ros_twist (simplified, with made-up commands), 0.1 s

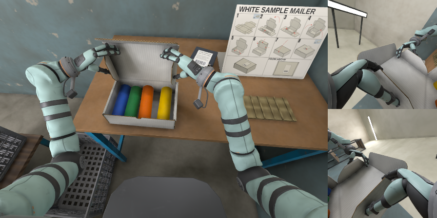R 521 -6 1005, 55 62 -56, 28 50 82, 77, tips 14 -5 105, 17 85 105, 3 84 105. L 535 197 1006, 46 -69 -56, -21 53 -82, 77, tips 14 5 105, 18 -84 105, 4 -85 106. Base. Head 2 50. Camera 142 3 1336, 53 2 -85, 3 -100 0

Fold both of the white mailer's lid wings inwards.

right_twist: {linear: {x: -0.032, y: -0.047, z: 0.023}, angular: {x: 0.08, y: -0.25, z: 0.39}}
right_gripper: {position: 0.076}
right_thumb: {thumb_x: 0.000, thumb_y: 0.000, thumb_z: 0.000}
right_index: {index_x: 0.000, index_y: 0.000, index_z: 0.000}
right_middle: {middle_x: 0.000, middle_y: 0.000, middle_z: 0.000}
left_twist: {linear: {x: -0.025, y: 0.052, z: 0.021}, angular: {x: -0.11, y: -0.26, z: -0.44}}
left_gripper: {position: 0.076}
left_thumb: {thumb_x: 0.000, thumb_y: 0.000, thumb_z: 0.000}
left_index: {index_x: 0.000, index_y: 0.000, index_z: 0.000}
left_middle: {middle_x: 0.000, middle_y: 0.000, middle_z: 0.000}
cmd_vel: {linear: {x: 0.000, y: 0.000}, angular: {z: 0.00}}
head: {pan: 0.00, tilt: 0.00}
